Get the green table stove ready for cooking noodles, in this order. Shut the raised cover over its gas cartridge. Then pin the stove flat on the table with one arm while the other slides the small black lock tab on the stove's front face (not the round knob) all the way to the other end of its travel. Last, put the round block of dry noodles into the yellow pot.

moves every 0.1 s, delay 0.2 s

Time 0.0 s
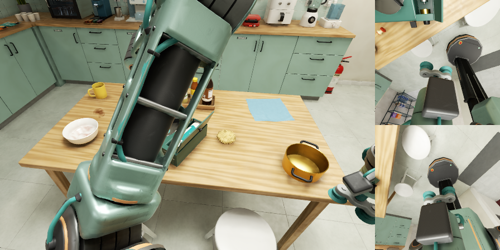C540 R576590295500600499562500421040e584513226 L478607370500600499561500421040e506507316

hold
R500502500 L500501500
R500506500e500506500 L500506500e500506500
R500512500e500513500 L500513500e500513500
R500518500e500519499 L500519500e500519499
R500523500e501522500 L500523500e500522501
R500526500e502523501 L500526500e501523503
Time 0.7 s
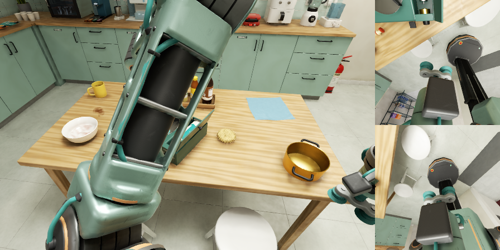C540 R576591295500600499562500421040e584513226 L478607370500600499561500421040e506507316

R500524500e501522501 L500524500e501522502
R500522500e500521500 L500522500e500521500
R500521499e500521499 L500520499e500521499
R500521499e500522500 L500521499e500522500
R500521500e500522500 L500522499e500522500
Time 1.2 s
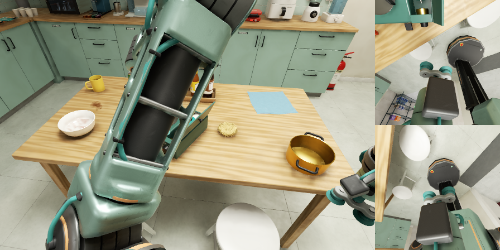C540 R576592295499600499562500421040e585512226 L478609370500600500561500421040e506506317

R500522500e500522500 L500522500e500522500
R500522500e500522500 L500521500e500522500
R500521500e500521500 L500521500e500521500
R500520500e500521500 L500520500e500521500
R500520500e500521500 L500520500e500521500
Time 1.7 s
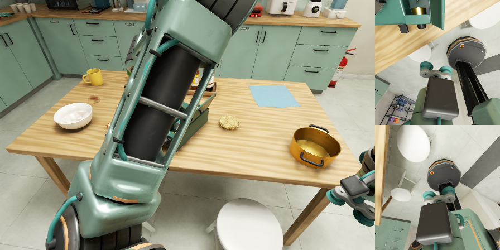C540 R576592295500600499562500421040e585514226 L478609370500600499561500421040e506508317

R500521500e500521499 L500520500e500521499
R500521500e500521500 L500521500e500521499
R500520499e499521499 L500520500e500521499
R500517500e498519499 L500517499e499520497
R500511500e498515499 L500511499e499515496
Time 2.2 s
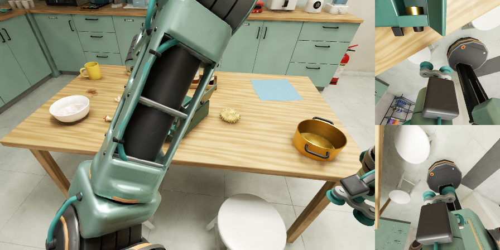C540 R576592295499600499562500421040e585512226 L478609370500600500561500421040e506506317

Re499507499 L500505500
R500501499
hold
hold
hold
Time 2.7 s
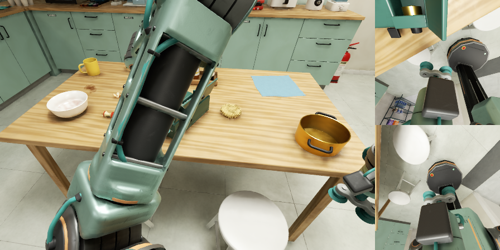C540 R576590295500600500562500421040e584513226 L478607370500600500561500421040e506507316

L502499497500504500500
L506498495500508500500
L511497492500513500500
L514497489500517500500
L515496488500519500500
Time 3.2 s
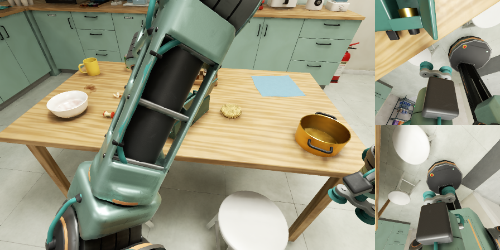C540 R577590295500600499562500421040e585513226 L480607369500600500555500416040e507507315

L516496489500520500500
L519496492500520500500
L523496498500519500500
L530497512500517500500
L535498525500515500500
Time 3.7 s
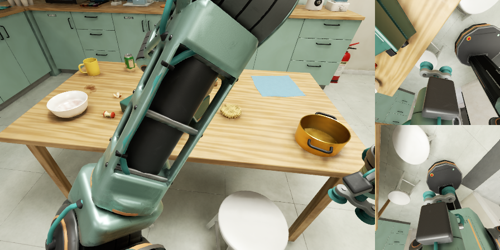C540 R576590295500600499562500421040e584513226 L489604364500600500523500403040e512507307

L536499535500509499500
L533499540500504499500
L531499542
L529500541
L523500532
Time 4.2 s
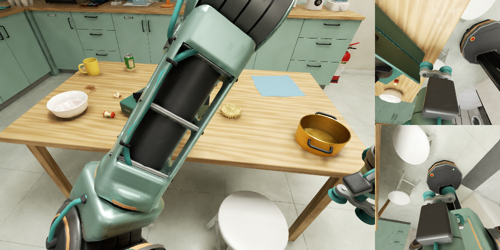C540 R576590295500600499562500421040e584513226 L506604379500600499505499400040e514510313

L514500521
L506499510
L502500503
hold
hold
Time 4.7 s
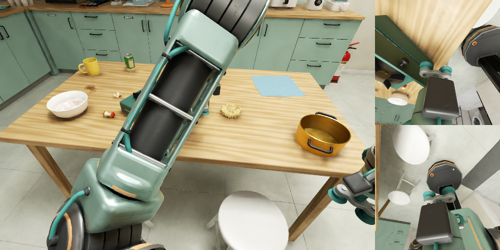C540 R576590295500600499562500421040e584513226 L514604391500600499505499400040e511515323

L495499504
L489498507
L481497513
L476498517
L473500519
L473503519
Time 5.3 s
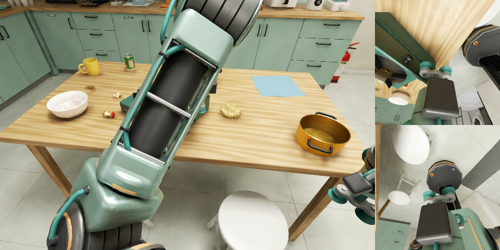C540 R576590295499600499562500421040e584513226 L510603394500600500505500400040e509515326

L474507518
L475512517
L478518515
L481522513
L486524510
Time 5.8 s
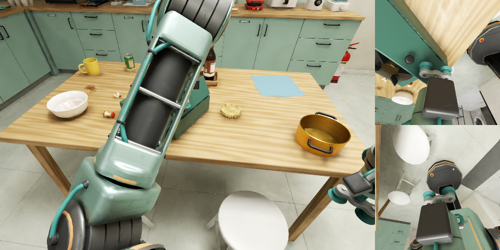C540 R576590295499600499562500421040e584513226 L498605403500600499505499400040e502518335

L491524507501500500460
L495521504
L497518502e506513508
L499513501e505510505
L499508500
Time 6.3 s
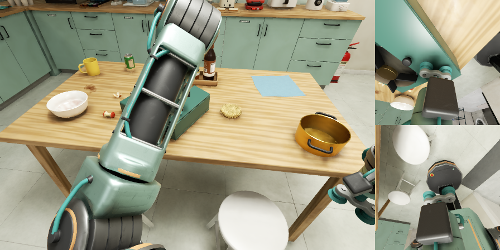C540 R576590295500600499562500421040e585513226 L490616408500600500505500400040e500525343

hold
hold
R495501505503499501500 L502504498
R489502510506499503500 L505502495500498500500
R482503515511498506500 L515502487500495500500
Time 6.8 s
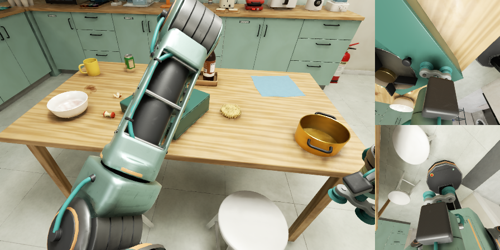C540 R576590295499600500562500421040e584513226 L490619409500600500505500400000e501527345

R477503517514497508500 L525501479500491500500
R476503517516496509500 L532501473500489500500
R476504519517496509500 L532501474500490500500
R474505521517496509500 L532501476499491500500
R473505521517496509500 L531501476499491500500
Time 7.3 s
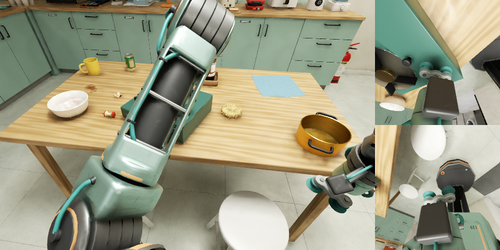C540 R567592302489598518564521426040e592517224 L497619403500600500516500401000e506524339

R474504520517496509500 L530501475500491500500
R475504520517497509500 L531501475500491500500
R475504520517497509500 L531501475500491500500
R474505520517496509500 L531501475500491500500
R474505520517496509500e514528511 L530501476500491500500
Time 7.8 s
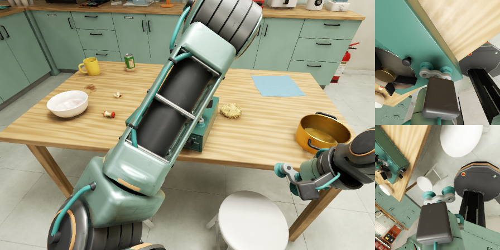C540 R553594313473586544563550441040e601526225 L511620392500600500535500406000e513520330

R474505520517496509500e512530513 L530501476500491500500
R474505520517496509500e510531514 L524501481499493500500
R475505519516496508500e507531515 L517501486500496500500
R481504515513497506500 L509501492500498500500
R488503509508499504500
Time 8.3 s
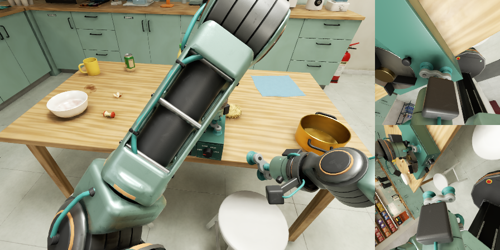C540 R539596323457565563557574463040e606539231 L524620382500600500550500413000e518518321

R495501504504500503500
hold
hold
hold
hold
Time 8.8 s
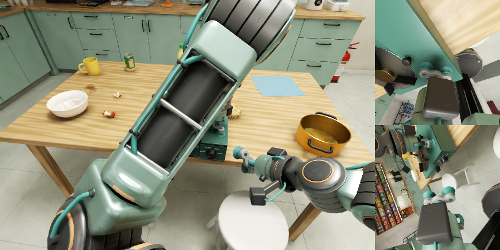C540 R533597328452553570552581474040e608547235 L525620380500600500551500414000e519518320

hold
R501501499
hold
hold
hold
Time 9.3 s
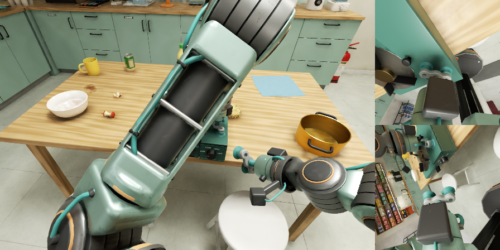C540 R533597328452553570552581474040e608547234 L525620380500600500551500414000e519518320

R497502503502499500500 L502500498500499500530
R493504507503499501500 L500498499
R487508513504499502500 L499491499
R482509518506498503500 L498483501500500500500
R480511519507498503500 L491479507500506500500
R480511519507499503500 L483481514500512500500
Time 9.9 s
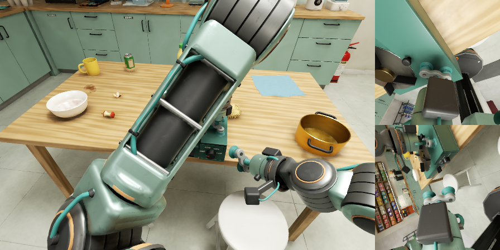C540 R531598330451551571551583477040e606550238 L525619380500600500551500414040e518517319

R480511520506499503500 L477489520500516500500
R480511520506498503500 L474496522499518501500
R480511520507498504500 L473500522500519501500
R480511519507499504500 L474501522500519500500
R480512519507499503500e486528516 L474502522500519500500
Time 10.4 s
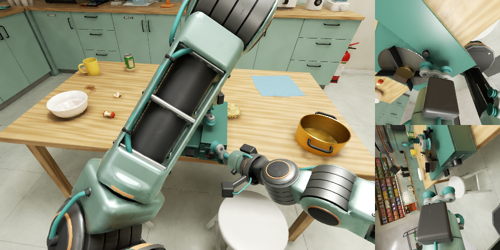C540 R520605341445539574547588489040e600561248 L516611388500600500532500405040e513516323

R480511519507498503500 L475506520500518500500
R480511519506498503500 L482518515500513500500
R481511518506499503500 L490528509501507500460
R486509514505499502500 L496530503501503500500
R491505509503500502500 L499525500
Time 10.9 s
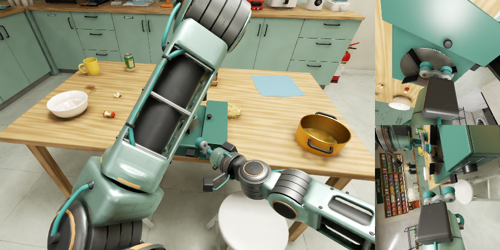C540 R509610351441526576541591501040e592574256 L504615398500600499501499400040e509521333

R496501503502500501500 L500516499
L500508499
R500500500
L500504500
hold
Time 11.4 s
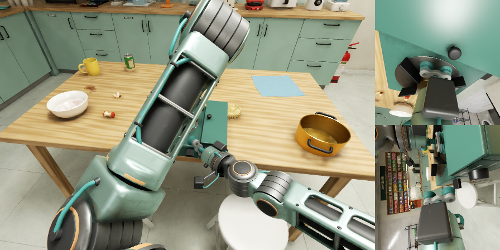C540 R505613356440521577539592506040e587579260 L503625399500600500498500400000e511527338

hold
hold
hold
R500500502
hold
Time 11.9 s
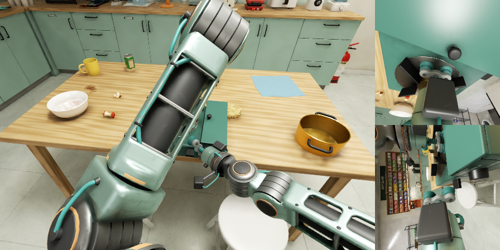C540 R505613356440521577539592506040e587580260 L503625399500600500498500400000e511527338

hold
hold
R497502504 L500505500
R493504508501500501500 L500507499
R488507514502500502500 L500508499
R486509516
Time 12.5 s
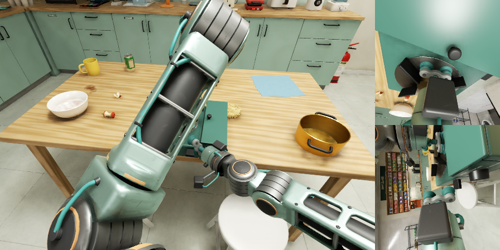C540 R504613357440521577539592506040e586580261 L503625400500600500498500400000e511527338

R490512512501500501500
R496514506
R500515503
R500515501
R500516501
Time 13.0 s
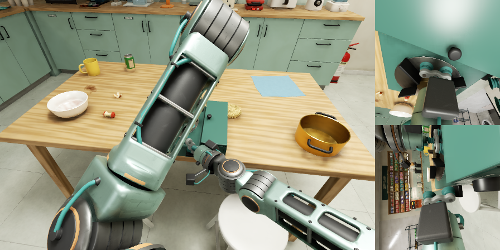C540 R499617362439518577537593508040e580586264 L503625400500600500498500400000e511527338

R500515501
R500515502e498514499
R500516501
R500513501
R500510502
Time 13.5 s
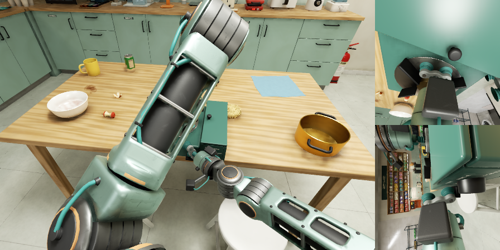C540 R499625362439517578537593508040e578591264 L503626400500600500498500400000e511527339

hold
R501507503
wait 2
R501502502
R503497501 L500505499500500500530
R509488492 L500502499
